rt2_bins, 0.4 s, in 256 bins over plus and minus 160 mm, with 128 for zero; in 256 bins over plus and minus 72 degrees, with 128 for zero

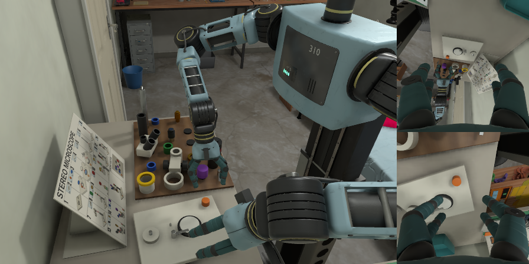R 347 -43 141, -1 30 -95, -95 30 10, 68, tips 18 -42 131, 19 42 131, -19 42 131, -19 -42 131. L 444 275 347, 6 -54 -84, 99 11 0, 112, tips 19 66 131, 19 -66 131, -19 -66 131, -19 66 131. Base. Camera 623 567 811, -29 -75 -59, -93 36 1

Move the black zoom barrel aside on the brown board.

0 90 70 152 138 124 167 98 128 128 128 128 128 128 128 128 128 128 128 128 128 128 128 128 128 128 0 128 128 128 128 128 128 128 128 128 128 128 128 128 128 128
